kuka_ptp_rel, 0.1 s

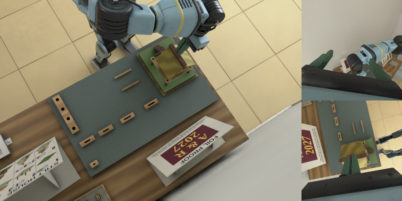R joints 128 12 -112 83 107 -97 168, 492 -114 233, -8 -37 -93, -97 23 0, 3. L joints 112 47 -60 128 60 -49 -142, 461 44 522, 65 -75 -15, -76 -62 -19, 110. Torso joints 470. Base. Camera 725 -606 1310, -15 25 -96, 70 71 8

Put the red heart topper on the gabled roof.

R: PTP_REL {A1 -0.22, A2 0.00, A3 -0.08, A4 0.07, A5 -0.16, A6 0.19, A7 0.10}
R: GRIP(0.4)
